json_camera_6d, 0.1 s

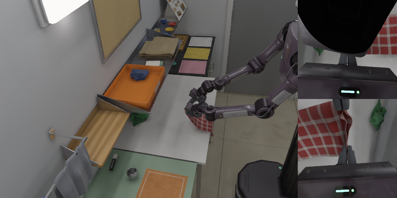R 289 31 1865, -47 54 70, -82 -55 -13, 3. L 263 89 1783, -26 17 95, 82 55 13, 2. Base. Camera 1324, -8 -80 -59
{"right": {"position": [0.289, 0.031, 1.865], "rotation": [-0.314, 0.634, -0.706, -0.825, -0.551, -0.129], "gripper": 0.003}, "left": {"position": [0.263, 0.089, 1.783], "rotation": [0.504, -0.815, 0.285, 0.823, 0.554, 0.128], "gripper": 0.002}, "base": [0.000, 0.000, 0.000]}

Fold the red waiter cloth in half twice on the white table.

{"right": {"position": [0.289, 0.031, 1.865], "rotation": [-0.314, 0.635, -0.706, -0.825, -0.550, -0.128], "gripper": 0.000}, "left": {"position": [0.264, 0.088, 1.783], "rotation": [0.503, -0.816, 0.285, 0.824, 0.552, 0.127], "gripper": 0.000}, "base": [0.000, 0.000, 0.000]}
